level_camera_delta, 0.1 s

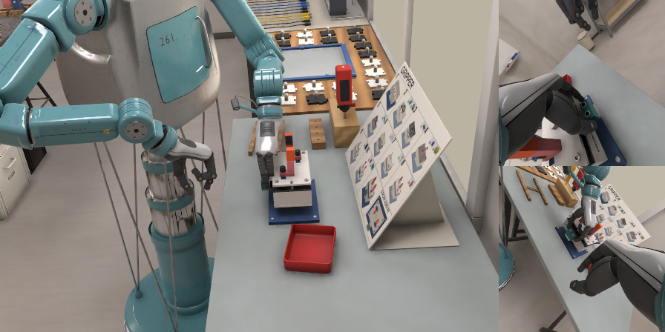R -166 646 1019, 0 100 0, 92 0 40, 12, tips 15 28 124, 15 66 125, 6 44 74. L -21 715 1157, -2 100 1, 2 -1 100, 31, tips 15 -15 125, 15 -79 126, 6 -44 77. Base. Camera 1599, -4 51 86, 100 9 0

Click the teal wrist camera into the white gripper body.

R500500500500500500501t500500500i500500500m500500500 L500483500500500500499t500500500i500500500m500500500 B500500500
